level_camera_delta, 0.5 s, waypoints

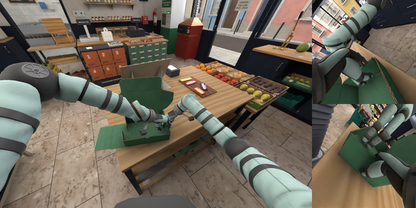R 71 531 387, -6 100 -1, -98 -6 -18, 6, tips 13 40 103, 18 59 105, 3 59 103. L 46 468 325, 19 98 5, -94 19 -29, 30, tips 13 -17 104, 18 -61 106, 4 -59 105. Base. Camera 1417, 0 67 74, 100 0 0

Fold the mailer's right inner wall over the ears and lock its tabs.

R501502500500500499494t501503499i500497500m500498500 L501487504494512526501t500500500i500501499m500498500 B500500500
